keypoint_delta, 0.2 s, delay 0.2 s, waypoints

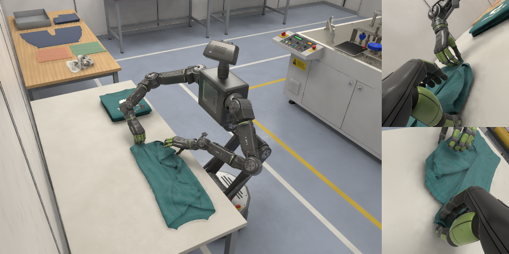R -283 1256 1606, -1 100 0, 65 0 -76, 13, tips 15 34 125, 21 61 125, 4 61 125, -13 58 122, -27 60 109. L -84 1236 1506, -53 83 19, 78 56 -28, 70, tips 15 -5 125, 21 -89 125, 4 -90 125, -13 -90 121, -27 -91 108. Base. Camera 1274, 1 58 81, 100 -2 0

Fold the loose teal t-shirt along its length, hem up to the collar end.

R500500500508500490492500510t499508500i500493500m500493500r500490500l500491500 L487502505505502500499498504t500501500i500500500m500499500r500500500l500500501 B500501500
